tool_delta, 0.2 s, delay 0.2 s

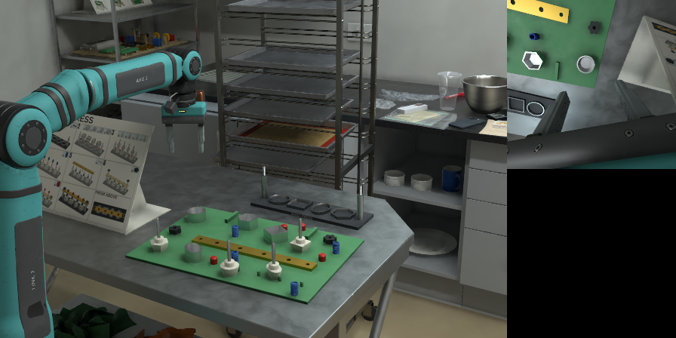R -196 582 1754, -1 100 -1, -100 -1 8, 68. Camera 799, -1 35 94, 100 3 0

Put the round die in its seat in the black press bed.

R501484611500499498500
